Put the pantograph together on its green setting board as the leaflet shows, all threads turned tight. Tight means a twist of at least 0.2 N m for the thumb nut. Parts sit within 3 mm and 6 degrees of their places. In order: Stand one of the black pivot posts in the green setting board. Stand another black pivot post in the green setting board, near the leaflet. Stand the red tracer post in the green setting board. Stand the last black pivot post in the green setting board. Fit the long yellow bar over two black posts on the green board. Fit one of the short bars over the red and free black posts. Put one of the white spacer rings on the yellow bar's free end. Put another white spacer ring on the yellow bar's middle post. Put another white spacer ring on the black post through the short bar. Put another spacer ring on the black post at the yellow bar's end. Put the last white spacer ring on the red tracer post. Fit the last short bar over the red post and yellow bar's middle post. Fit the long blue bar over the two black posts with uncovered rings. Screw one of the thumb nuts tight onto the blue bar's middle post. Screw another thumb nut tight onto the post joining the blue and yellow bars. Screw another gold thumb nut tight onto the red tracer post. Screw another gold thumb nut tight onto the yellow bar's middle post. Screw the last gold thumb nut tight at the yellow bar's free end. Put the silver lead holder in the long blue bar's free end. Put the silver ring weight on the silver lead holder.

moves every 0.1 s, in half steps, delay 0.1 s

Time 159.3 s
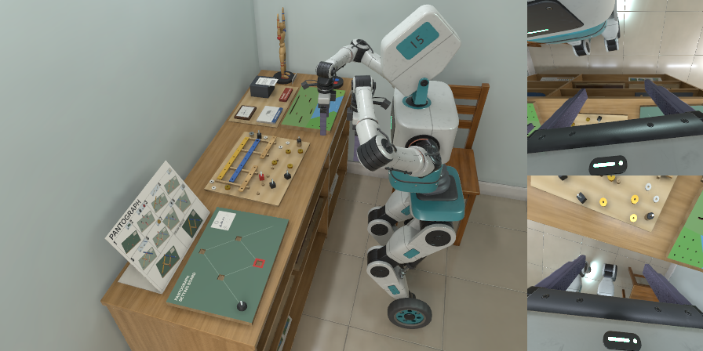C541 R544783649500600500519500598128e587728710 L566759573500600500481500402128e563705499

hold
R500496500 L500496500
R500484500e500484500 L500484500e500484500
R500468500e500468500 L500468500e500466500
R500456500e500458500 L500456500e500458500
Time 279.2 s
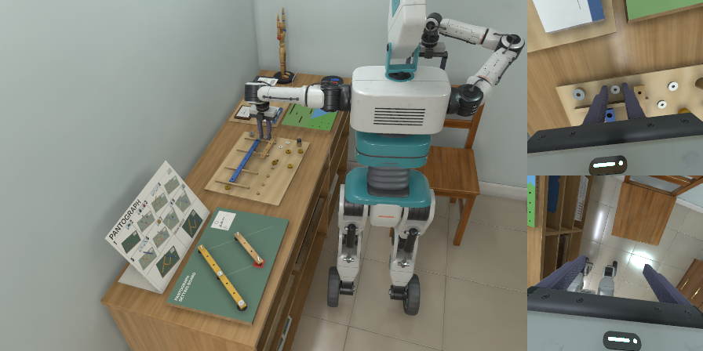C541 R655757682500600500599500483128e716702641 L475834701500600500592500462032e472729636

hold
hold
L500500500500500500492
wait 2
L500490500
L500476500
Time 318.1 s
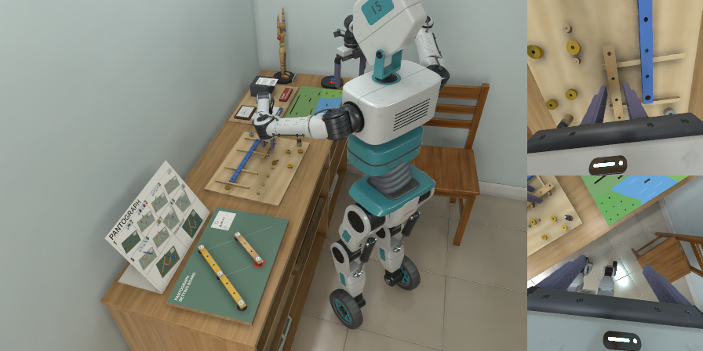C541 R577757693500600500585500553128e650702703 L479830677500600500407500537036e482749604

hold
L500498500500500500480
hold
L498500501
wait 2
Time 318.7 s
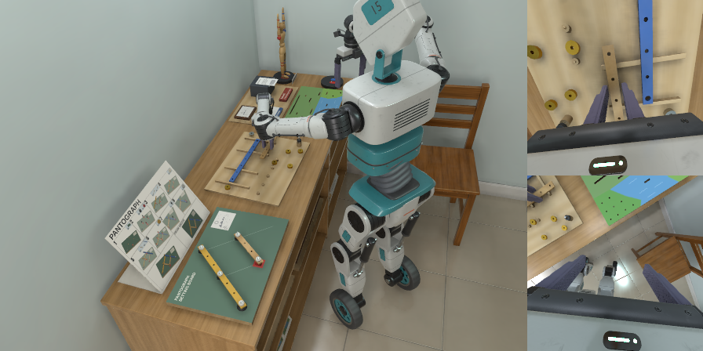C541 R577757693500600500585500553128e650702703 L478831677500600500407500537021e482749604

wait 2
L502500499500500500493
L502500499500500500504
L500500500
hold
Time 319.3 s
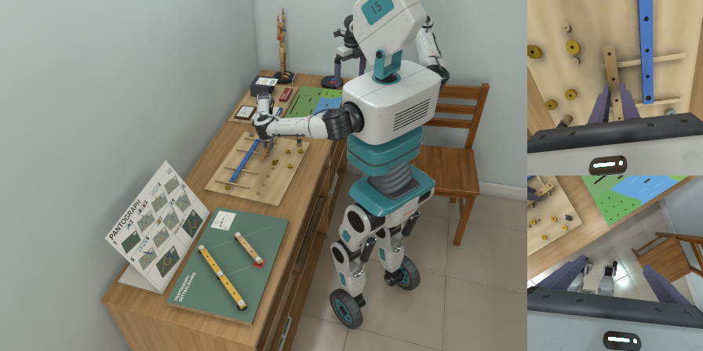C541 R577757693500600500585500553128e650702703 L479831677500600500407500537021e482749604

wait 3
L500488500
L500474500
L500456500
L499446498
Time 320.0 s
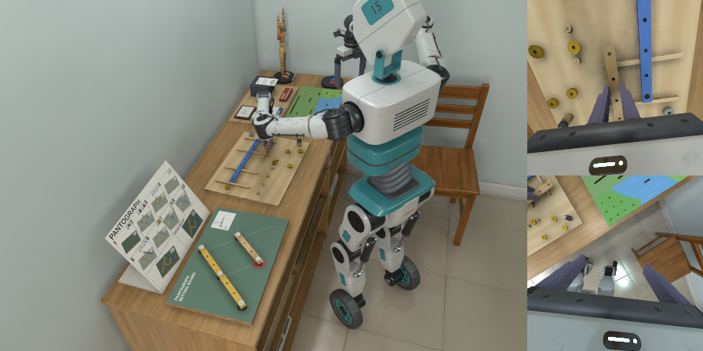C541 R576757693500600500585500553128e650702703 L479827677500600500407500537021e481747603

L498444490
L497450477500502500500
L491468454500506500500
L489486427499510498500e465486432
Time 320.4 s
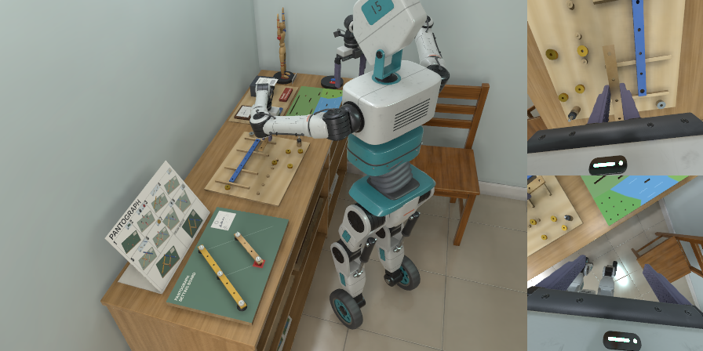C541 R577757693500600500585500553128e650702703 L478816675499600500407499538021e478743600

L485496402499514498500
L482498384499516498500
L481502371497516499500
L480502370497516499500
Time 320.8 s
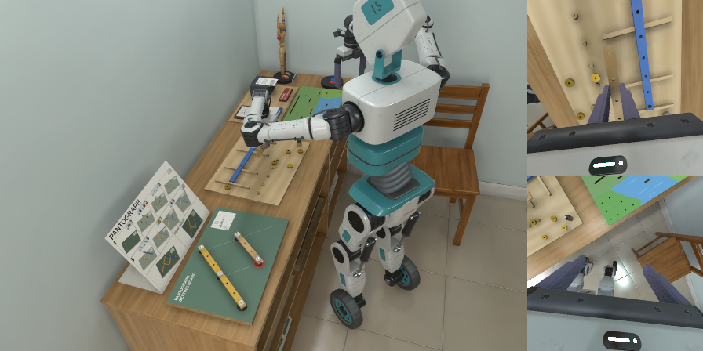C541 R576757693500600500585500553128e650702703 L474814651499600501412499548021e468740572

L480502370499516498500
L480500370499516498500
L480500370499518498500
L480500370497518499500
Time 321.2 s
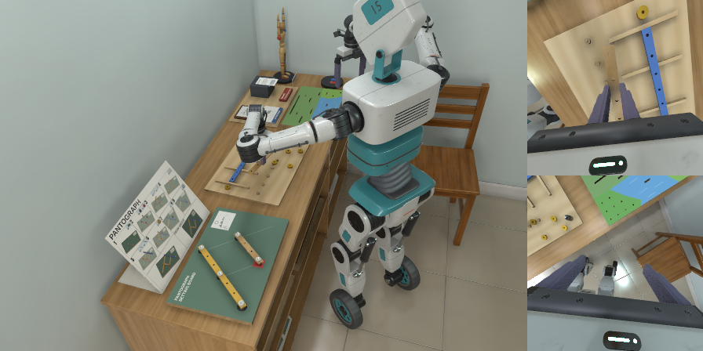C541 R576757693500600500585500553128e650702703 L470814622500600501419499559021e470733544

L480500370497516499500
L480502370499516498500
L480500370500516500500
L481500371500516500500
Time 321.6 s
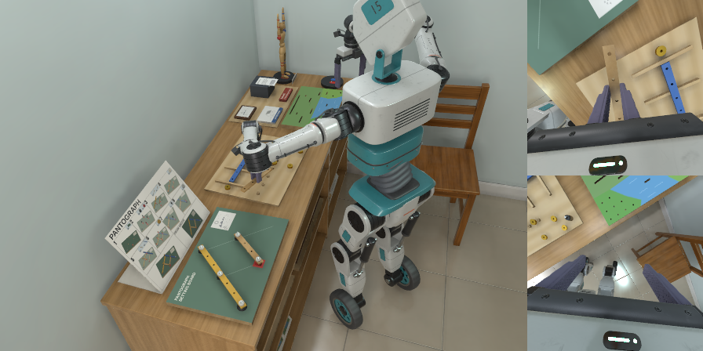C541 R576757693500600500585500553128e650702703 L465814593500600501427500569021e480720520

L481500371497516499500e565448427
L480500370497516499500e567456437
L478500370500518500500e570454445
L478500370500518500500e566460455
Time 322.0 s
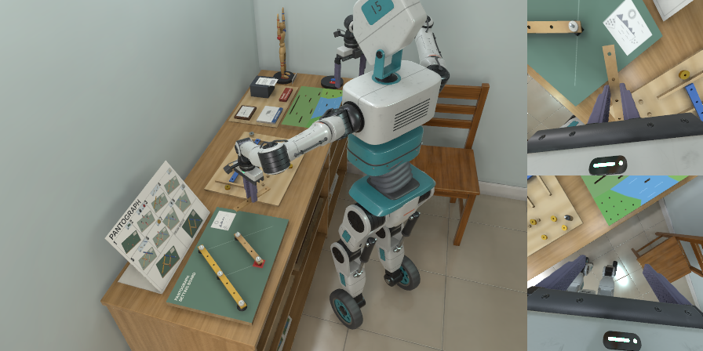C541 R577757693500600500585500553128e650702703 L461814568500600500435500576021e491711508

L480500370498516501500e561470464
L481500371498516501500e555478471
L479500372498518501500e551488472
L478500370500518500500
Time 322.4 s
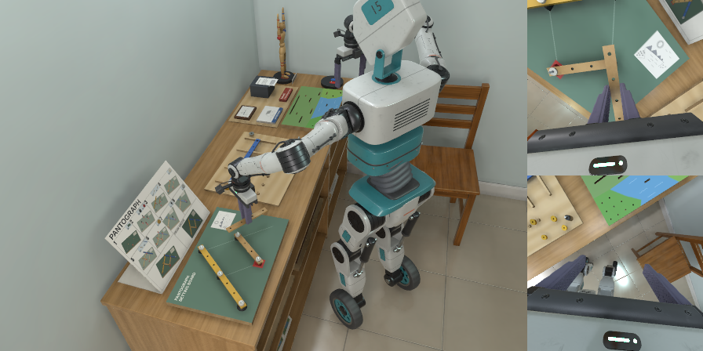C541 R577757693500600500585500553128e650702703 L456814535500600500447500585021e508704498

L479500372500518500500
L481500376498516501500
L484502394498514501500e521518487
L488506414498512501500e511526489
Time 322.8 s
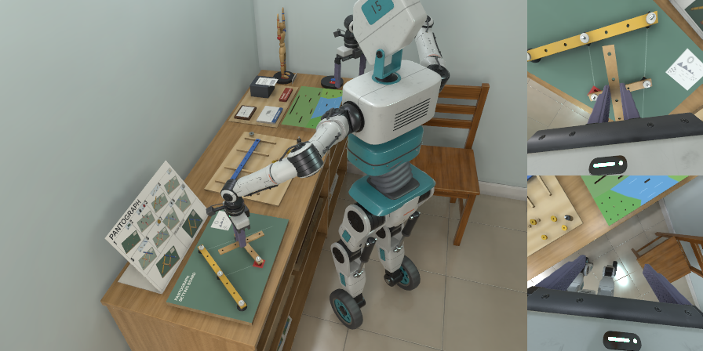C541 R577757693500600500585500553128e650702703 L452814510500600501456499590021e513705495

L491512443498508501500e500518496
L493516468498504501500
L497516488
L499512498
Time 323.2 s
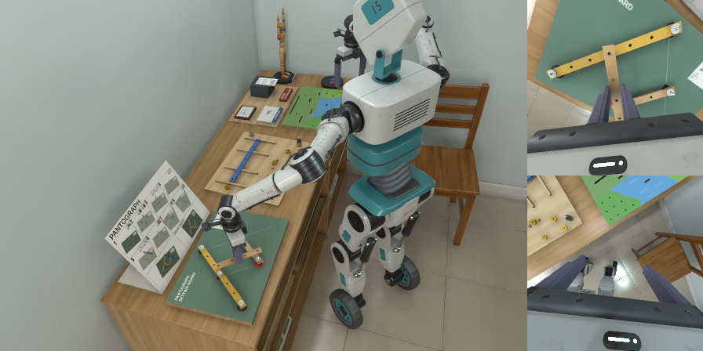C541 R576757693500600500585500553128e650702703 L450817497500600500462500593021e514709494

L500506500
hold
hold
hold
L500502500500502500500
